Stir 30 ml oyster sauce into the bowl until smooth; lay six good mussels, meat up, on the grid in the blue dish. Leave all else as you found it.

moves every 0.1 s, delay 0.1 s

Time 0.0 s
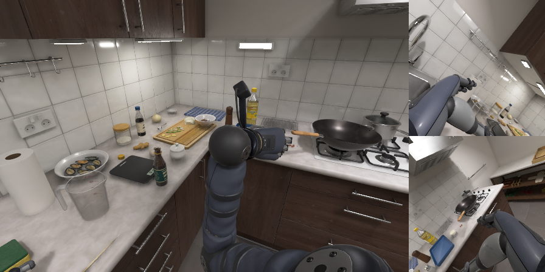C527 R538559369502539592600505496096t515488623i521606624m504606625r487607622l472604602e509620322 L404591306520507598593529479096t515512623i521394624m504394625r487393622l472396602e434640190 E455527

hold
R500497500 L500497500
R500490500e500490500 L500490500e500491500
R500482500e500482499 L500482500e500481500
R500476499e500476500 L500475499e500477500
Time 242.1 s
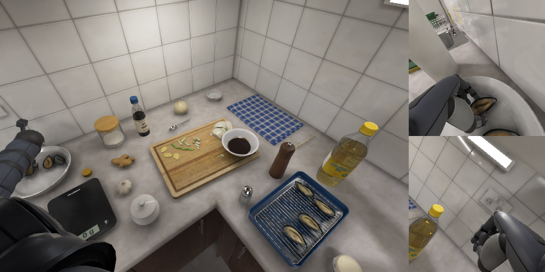C546 R630584317524591532556460573000t521544580i517548625m506544574r490540566l478539560e635559208 L328658357483595526585501553019t516479624i515434625m507456571r490460563l479461557e385598283 E525546

Li500506499m500500497r500500497l500500498
Lm500500497r500500497l500500498
hold
L499501500t500491499m500500497r499499498l500499498
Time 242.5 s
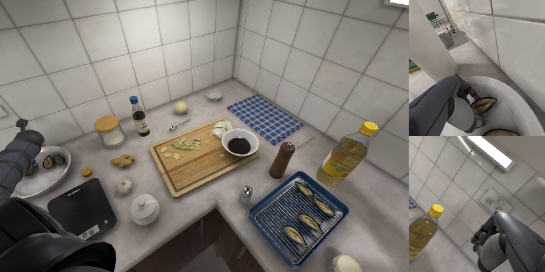C546 R630584317524591532556460573000t521544580i517548625m506544574r490540566l478539560e635559208 L328658357483595526585501553019t516479624i515434625m507456568r491460560l479461555e385598283 E525546

L499495500
L499487500
L501473501t500494499i500504499r500498500l500499500
L507464501500502501500t501495499m500500501r500499501
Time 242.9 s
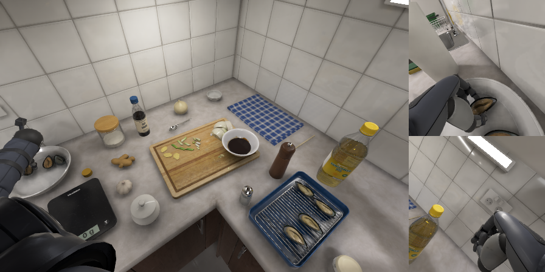C546 R631584317524591532556460573000t521544580i517548625m506544574r490540566l478539560e635559208 L328656357482595525585502553018t515478625i515434625m507456565r490459558l478460553e384597282 E525546

L524466503499508501500m500500502l501500501e490491484
L540475505499514501500m500500503r500500502
L550482507498518501500i501505499l501501501
L554487508498520501500t500494499i501506499
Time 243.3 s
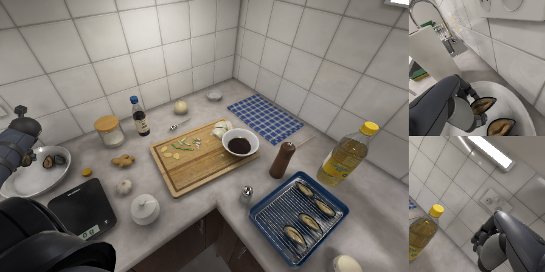C546 R630584317524591532556460573000t521544580i517548625m506544574r490540566l478539560e635559208 L338643358484595527590503543018t516478625i515433625m507456566r490458559l479459554e381594276 E525546

L556489508498520501500t500493499m499500500e498499489
L557490508499520500500t500492498i501508498m500500499r500500499l500499499e497497493
L557489508499521500500t501491498m500499498r500500498e498497497
L557490507499520501500m500499498r500499498e498497501
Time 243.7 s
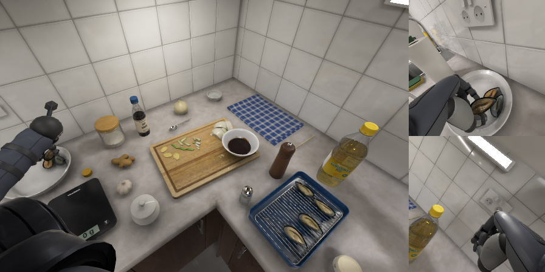C546 R630584317524591532556460573000t521544580i517548625m506544574r490540566l478539560e635559208 L361637361490595528599506516018t515478624i515433625m506456567r490458560l479460554e380594272 E525546

L557490508499520501500l500500499e498495505
L556490508498520500500m500500499e499494509
L556489508498520500500e499493513
L556489507499520500500e499492516
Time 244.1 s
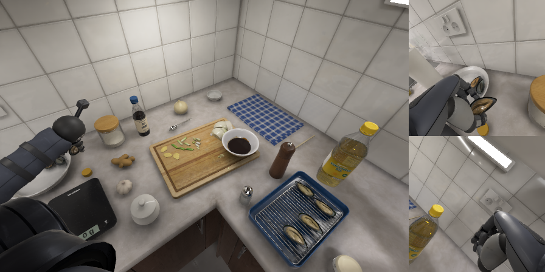C546 R630584317524591532556459572000t521544580i517548625m506544574r490540566l478539560e635559208 L385633364497596528599507486018t515478624i515434625m507455565r490457558l478459553e379592273 E525546

L556490507499520500500e500490520
L557490507499519501500e502489525
L557490507499519501500e504489528
L556490507499520500500e506491528
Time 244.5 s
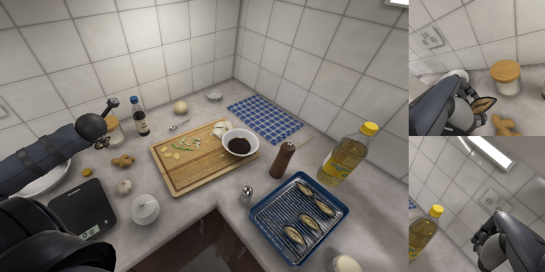C546 R630584317524591532556459572000t521544580i517548625m506544574r490540566l478539560e635559208 L410629367503596526591508459018t515477624i515434625m507455565r490457558l478459553e379588282 E525546

L556489507499520500500e510497528
L557489507499519500500
L557490506499519500500
L558492504499520500500
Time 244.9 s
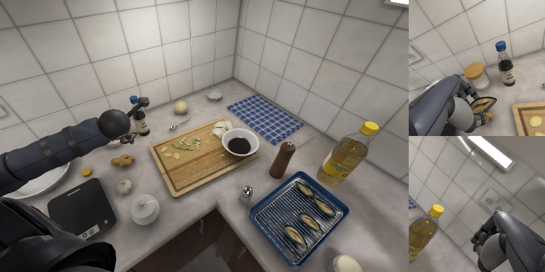C546 R630584317524591532556459572000t521544580i517548625m506544574r490540566l478539560e635559208 L434624370508597523575509435017t515477624i515434625m507455565r490457558l478459553e384587294 E525546

L558493501499520500500
L558494499499519500500
L557495496499518500500
L557497493499518501500t501493499i501506499
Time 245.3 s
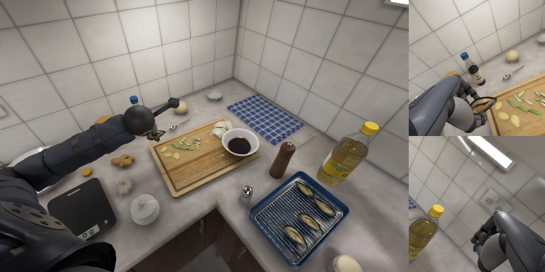C546 R630584317524591532556460573000t521544580i517548625m506544574r490540566l478539560e635559208 L459621370513597518554508416017t515477624i515434625m507455565r490457558l478459553e396597304 E525546

L557499489499518501500t501492499i501507499e532513518
L556500487499518500500t501495499i501505499m500500501
L555501485499518500500i500505499m500500502r500501501l501500501
L555503483499517500500r500501502
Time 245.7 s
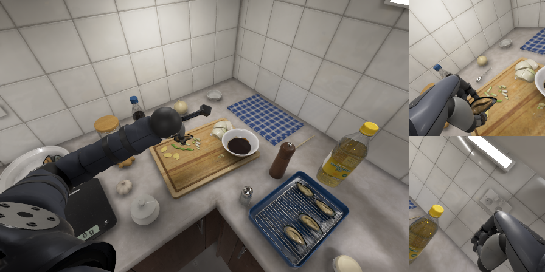C546 R630584317524591532556460573000t521544580i517548625m506544574r490540566l478539560e635559208 L483621366516598512530507405018t515477624i515434625m507456565r490457558l478459553e410603312 E525546

L554504481499517500500i500504499m500501502l500501502
L554505480499516500500e534509510
L553505478499516500500
L552506476499516501500
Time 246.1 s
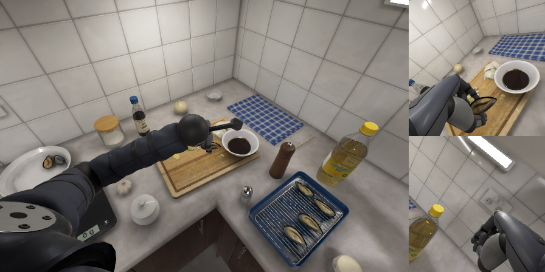C546 R630584317524591532556460573000t521544580i517548625m506544574r490540566l478539560e635559208 L506622358517598507505506400017t516478624i515434625m507456567r490458560l478460554e425608317 E525546

L551507475499515501500
L551508474499515500500
L550509472499515500500e534505500
L549510471499514500500e534503499
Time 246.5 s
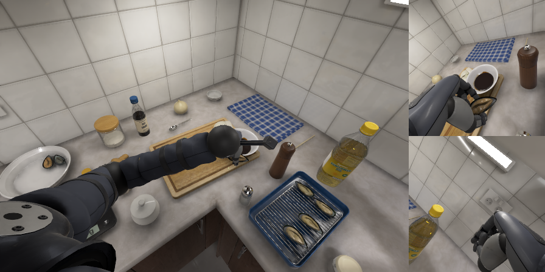C546 R630584317524591532556460573000t521544580i517548625m506544574r490540566l478539560e635559208 L528625347517599501483504402017t516478624i515434625m507457567r490458560l478460555e441611318 E525546

L548510470500514500500e535503497
L547510470500513500500i501506499e535504495
L546511469499513500500t500493500e535503494
L544510470499512500500t500493499i501507498m500499499r500500499l501499499e533501493
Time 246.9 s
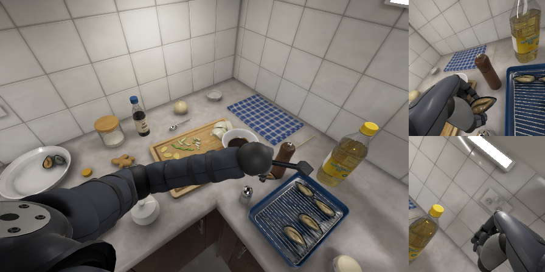C546 R630584317524591532556460573000t521544580i517548625m506544574r490540566l478539560e635559208 L549630334516599497463504407017t516478624i515434625m507457567r490458560l478460555e457613317 E525546

L536509475499510500500t501492499i501508498
L526507481500508500500t501491498m500499498r500499498l500499498
L513504490
Lt501494499i501505499
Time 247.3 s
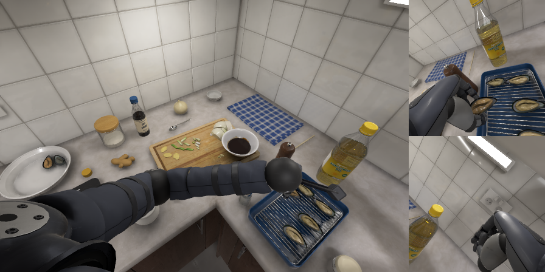C546 R630584317524591532556460573000t521544580i517548625m506544574r490540566l478539560e634559208 L564634323514599494449502414017t515477625i515434625m507456566r490458559l479459553e468613314 E525546

Li500504499m500500501r500500501l501500501
hold
Lm500501502r500501502l501501502
Lt500495499i501505499
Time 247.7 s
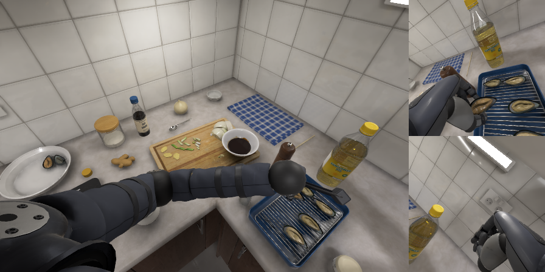C546 R630584317524591532556460573000t521544580i517548625m506544574r490540566l478539560e635559208 L566634322514599494448503414017t516477624i515434625m507456566r490458559l479459553e469613314 E525546

L501505500500502500500
L503515501500505500500
L505525502499507500500
L506530503499508500500
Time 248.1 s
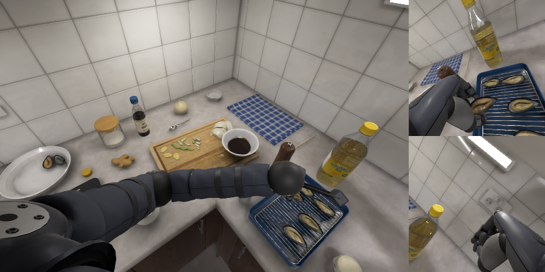C546 R630584317524591532556460573000t521544580i517548625m506544574r490540566l478539560e635559208 L566637322514599494446503416017t515477624i515434625m507457567r490459560l479460555e468614313 E525546

L506529504500508500500
L505527503501508499500
L503523502500506499500t501494499i501506499
L501517500t501495499e497501500
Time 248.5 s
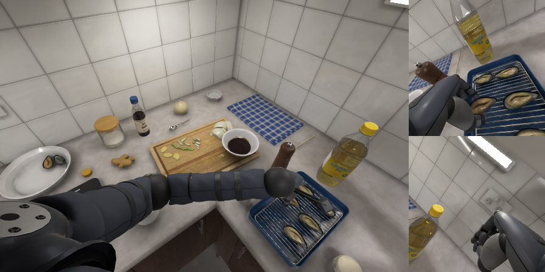C546 R630584317524591532556460573000t521544580i517548625m506544574r490540566l478539560e635559208 L569649324513599492436502423017t515477624i515434625m507457567r490459560l479460555e466616312 E525546

L500509500i500505499
hold
hold
hold
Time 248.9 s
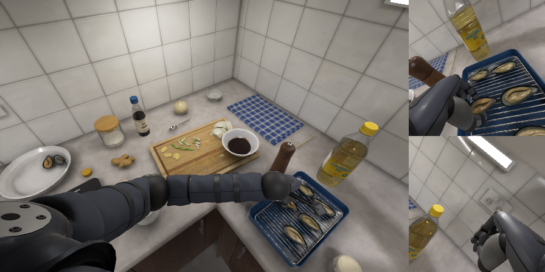C546 R630584317524591532556460573000t521544580i517548625m506544574r490540566l478539560e635559208 L569654324513599491434502425017t516478624i515434625m507457567r490459560l479460555e465616312 E525546

Lt500497500i500502500
L500500500t499500500i501500500
Lt500502500i500499500
Lt500503500i500497500
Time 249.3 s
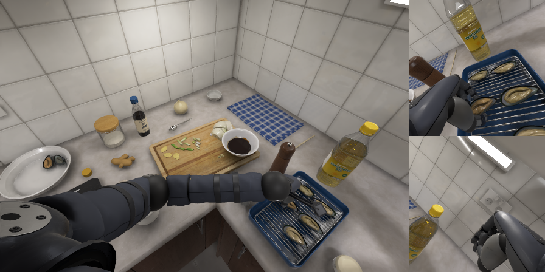C546 R630584317524591532556460573000t521544580i517548625m506544574r490540566l478539560e635559208 L569654324514599491434502425018t515478625i515433626m507457567r490459560l479460555e465616312 E525546

Lt501504500i500496500
Lt500505500i500492500m500500502r500500501l500500501
Lt500502500i500493500m500500504r500500502l500501502
Lm499500505r499500503l500501504
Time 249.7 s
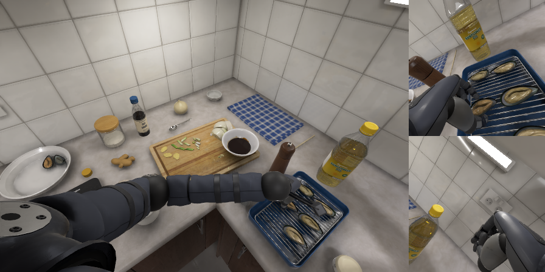C546 R630584317524591532556460573000t521544580i517548625m506544574r490540566l478539560e635559208 L569654324514599491434502425024t516482625i515429625m507457568r490459560l479460555e465616312 E525546

Lm499500504
Lm500500503r500500502
Lm500500502r500500502l500500501
Ll500500501
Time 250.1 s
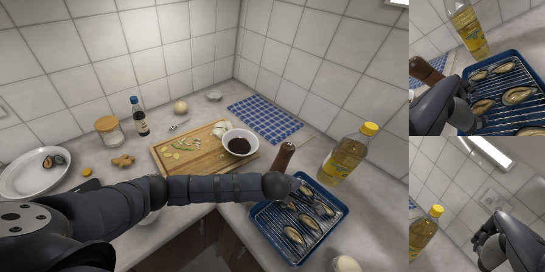C546 R630584317524591532556460573000t521544580i517548625m506544574r490540566l478539560e635559208 L569654324514599491434502425027t516483625i515424625m506457573r490459564l479461558e466616312 E525546

Lr500501501
Lr500501501
L500496500
L500489500
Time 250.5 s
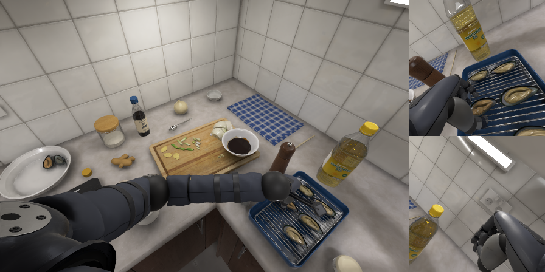C546 R630584317524591532556460573000t521544580i517548625m506544574r490540566l478539560e635559208 L569654324514599491434502425027t516483625i515424626m506457574r490459565l478461559e466616312 E525546

L500480500
L499471499
L496464498500497500500
L490460496500493500500
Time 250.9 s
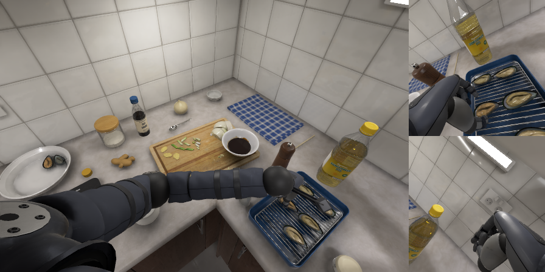C546 R630584317524591532556460573000t521544580i517548625m506544574r490540566l478539560e635559208 L569646324514599491434502425027t515483625i515424626m506457574r490460566l478461559e466614314 E525546

L486462493500490501500
L484465492500489501500e505495504
L487475493500491500500e504496503
L493489497500495500500e502498501
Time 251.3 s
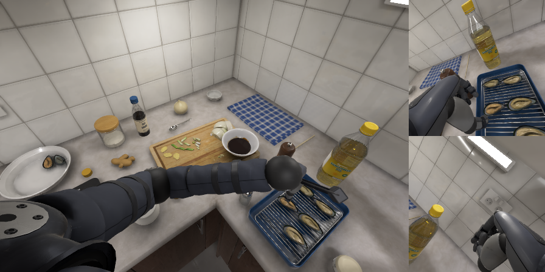C546 R630584317524591532556460573000t521544580i517548625m506544574r490540566l478539560e635559208 L564630321514599493444502417027t515483625i515424626m506457574r490460566l478461559e468612315 E525546

hold
hold
hold
hold
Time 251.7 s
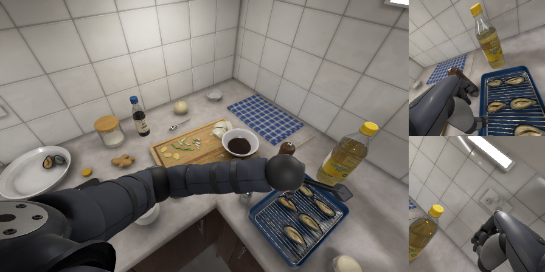C546 R630584317524591532556460573000t521544580i517548625m506544574r490540566l478539560e635559208 L562628321515599494448502414027t515483625i515424626m506457574r490460566l478461559e468612316 E525546

L490495511500497499500
L480491524499493499500
L471489535499489498500
L466487540499487497500
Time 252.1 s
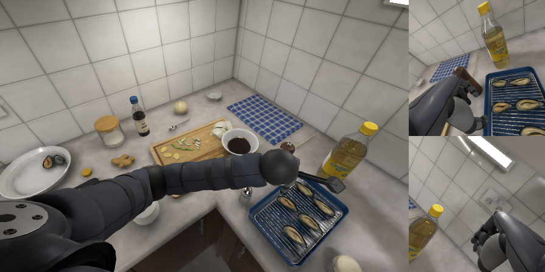C546 R630584317524591532556460573000t521544580i517548625m506544574r490540566l478539560e634559208 L558626325516599494452502412027t515483625i515424626m506457574r490460566l478461559e465612317 E525546

L462486542499487497500e470494510
L461486541499486498500e469492510
L460487540499485498500
L458489538499485497500
